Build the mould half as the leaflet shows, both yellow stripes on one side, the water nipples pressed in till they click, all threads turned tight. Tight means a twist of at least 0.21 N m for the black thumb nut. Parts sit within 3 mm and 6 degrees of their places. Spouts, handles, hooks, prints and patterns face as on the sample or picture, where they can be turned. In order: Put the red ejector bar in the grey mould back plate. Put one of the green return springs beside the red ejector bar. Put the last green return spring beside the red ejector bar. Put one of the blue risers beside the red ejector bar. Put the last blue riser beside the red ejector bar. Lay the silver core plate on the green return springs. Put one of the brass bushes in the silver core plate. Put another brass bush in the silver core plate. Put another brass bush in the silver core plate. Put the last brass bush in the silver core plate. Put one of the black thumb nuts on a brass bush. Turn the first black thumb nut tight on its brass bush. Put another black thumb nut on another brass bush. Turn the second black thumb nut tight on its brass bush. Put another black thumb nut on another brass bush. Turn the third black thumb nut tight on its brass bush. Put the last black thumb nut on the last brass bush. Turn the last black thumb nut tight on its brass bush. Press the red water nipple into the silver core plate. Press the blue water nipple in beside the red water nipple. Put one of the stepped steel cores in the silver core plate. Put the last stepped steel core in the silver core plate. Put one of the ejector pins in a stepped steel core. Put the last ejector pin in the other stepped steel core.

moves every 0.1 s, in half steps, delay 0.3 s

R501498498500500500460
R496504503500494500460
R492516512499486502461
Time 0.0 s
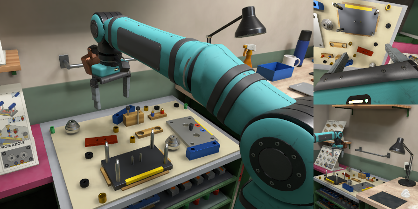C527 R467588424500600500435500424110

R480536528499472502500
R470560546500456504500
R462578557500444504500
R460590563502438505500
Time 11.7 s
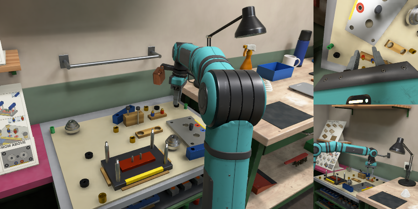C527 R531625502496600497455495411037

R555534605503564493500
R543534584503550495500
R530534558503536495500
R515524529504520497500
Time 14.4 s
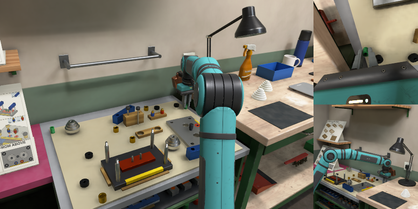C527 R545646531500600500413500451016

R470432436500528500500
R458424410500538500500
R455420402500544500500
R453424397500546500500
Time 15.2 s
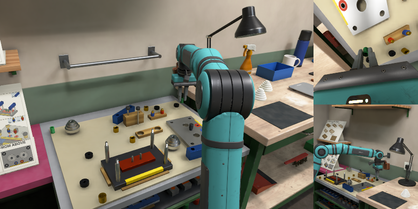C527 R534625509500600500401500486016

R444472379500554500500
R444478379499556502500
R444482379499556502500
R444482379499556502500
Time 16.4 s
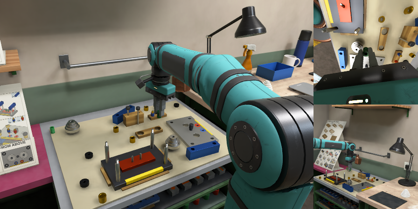C527 R504613445500600500437500578016

R456562405499542502500
R465560424499534502500
R473550443499526502500
R485532466
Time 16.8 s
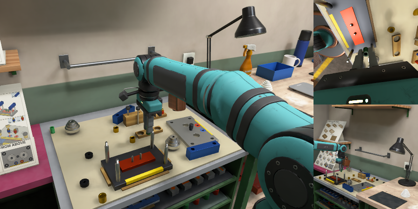C527 R495622425501600500463500593016

R492518483500508500500
R497506492
R500500496500502500500
R501498498
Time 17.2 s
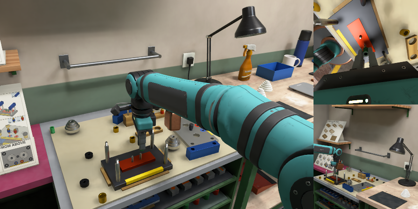C527 R491629418500600500475500597016

hold
hold
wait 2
R501502498
R501506498
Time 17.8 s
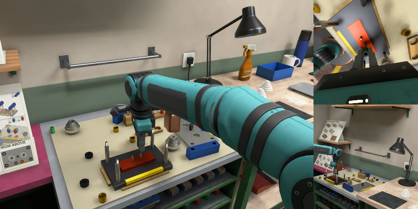C527 R491629417500600500476500597016

R501508498
R500510500
R500510500
R501512498
R501510498
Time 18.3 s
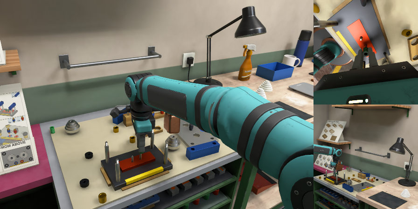C527 R491631417500600500476500597016

R501510498
R501510498
R501510498
R501510498
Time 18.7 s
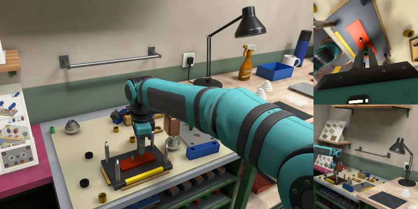C527 R491633417500600500476500597016

R501510498
R501510498
R501510498
R501510498
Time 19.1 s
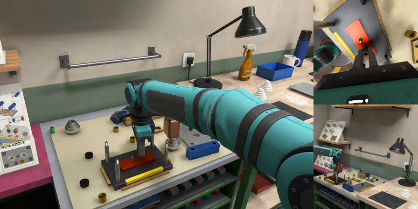C527 R490635417500600500476500597016

R501508498500500500511
hold
hold
hold
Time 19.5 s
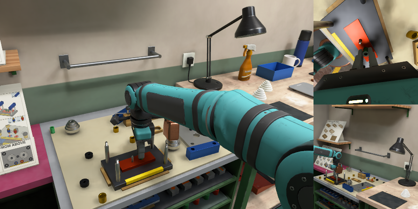C527 R490638417500600500476500597026

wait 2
R501482498
R497466501500500500510
R472452513501504503500
R443452528500508504500
R411464545502514505500
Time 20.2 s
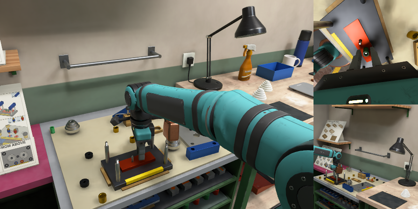C527 R490636417500600500476500597027

R394482552501516507500
R383494556501518507500
R383500558501518507500
R380500559501518507500
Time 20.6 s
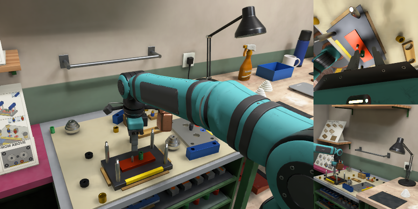C527 R479629423498600501481499598037

R381500557502518510500
R381500557502518510500
R381500557502518510500
R382500560500518509500
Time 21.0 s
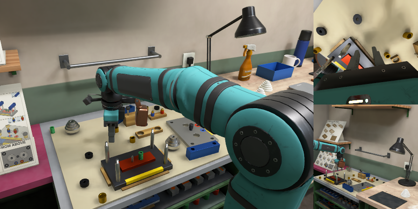C527 R458629434494600502493498600037

R382500560500518509500
R383500558500518509500
R381500557500518509500
R381500557499518511500
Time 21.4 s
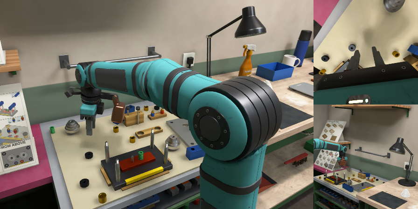C527 R436629445490599503504497600037

R383500558499518511500
R385502557500518509500
R391504553500516509500
R412508543499514506500
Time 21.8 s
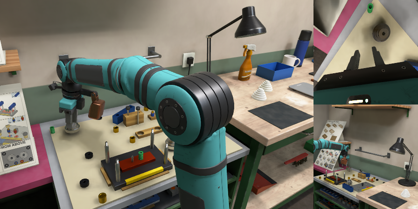C527 R414630455485599504516498599037

R435510531499510506500
R463510518
R483508508
hold
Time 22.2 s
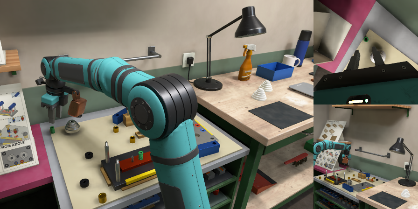C527 R396631465482598505525500597037

hold
hold
R501512498
R501526498
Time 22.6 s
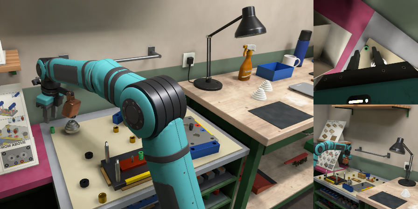C527 R392633466480598505527500596037

R502546496
R504556497
R504552497
R503536499
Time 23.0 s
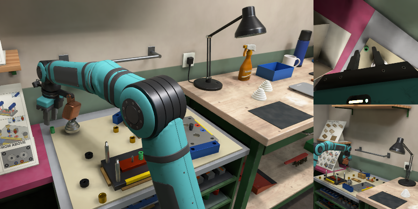C527 R392637466480598505527500596037

R501516498
hold
hold
R501498498500502500463
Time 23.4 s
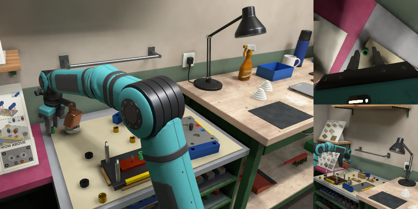C527 R393645466480598505527500596037

hold
hold
hold
hold
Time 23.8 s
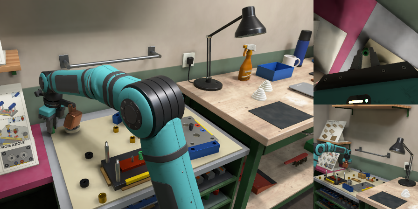C527 R392646466480598505528500596016

hold
R503482499
R509466495
R534448478
R564440462
R589436447
R599436440
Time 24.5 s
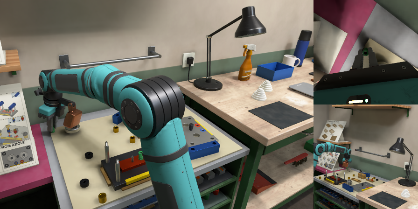C527 R393642466480598505528500596016

R604444438
R606450439
R609460436
R610466434
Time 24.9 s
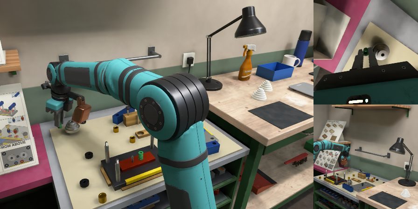C527 R409631457480598506528500596016

R613472433
R614476434
R614480431
R615482432
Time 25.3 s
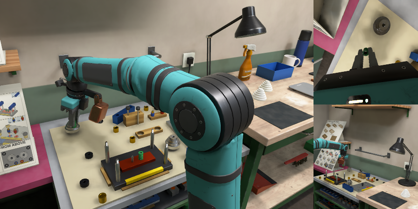C527 R428625445480598506528500596016

R614486431
R614490434
R613500433
R613510433
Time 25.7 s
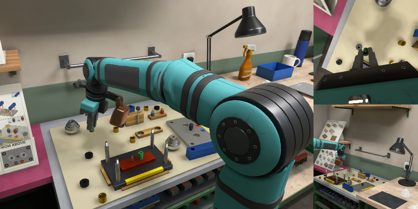C527 R449621433480598506528500596016

R607524437
R597532444
R576534456
R552528469
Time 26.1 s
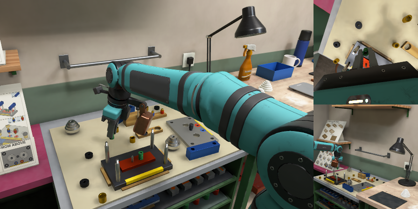C527 R469622422480598506528500596016

R531518481
R516508490
R510502493
hold
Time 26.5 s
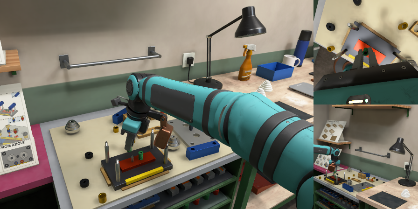C527 R482628414480598505528500596016

hold
R500498500
hold
hold
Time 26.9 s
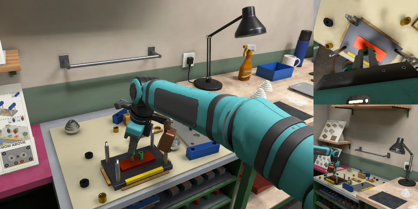C527 R483629413480598505528500596016

hold
R501500498
R501504498
R501508498
R503510499
R503510499
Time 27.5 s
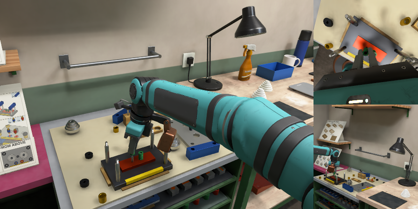C527 R483629413480598505528500596016

R503510499
R501510498
R501510498
R501510498
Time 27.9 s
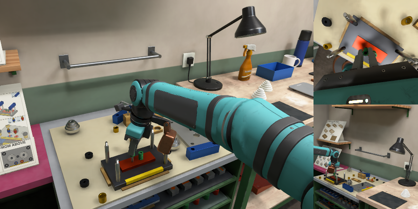C527 R483631414480598505528500596016

R501510498
R501510498
R501510498
R501510498
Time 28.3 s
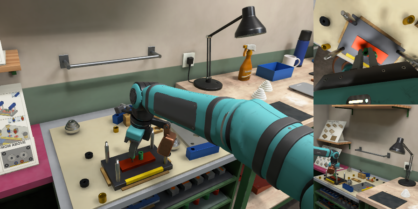C527 R483634414480598505528500596016

R501510498
R503510499
R503508499
R503506499502498501511
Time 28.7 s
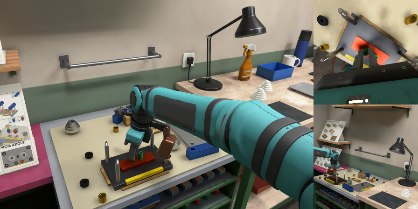C527 R483636413480598505528500596016

hold
R501500498
hold
hold
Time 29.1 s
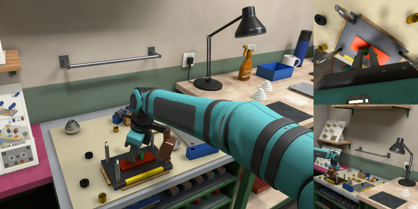C527 R483638414480598506527500596027

hold
R501482498
R504462500500500500515
R523434506501494498500
R546416515500488496500
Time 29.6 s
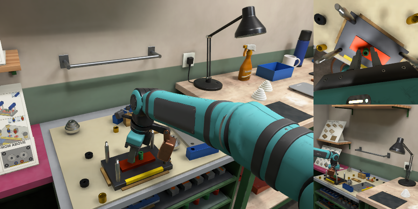C527 R483637413480598506527500596027

R571408522501480494500
R588412528502476492500
R604426533502470490500
R613444537503468488500
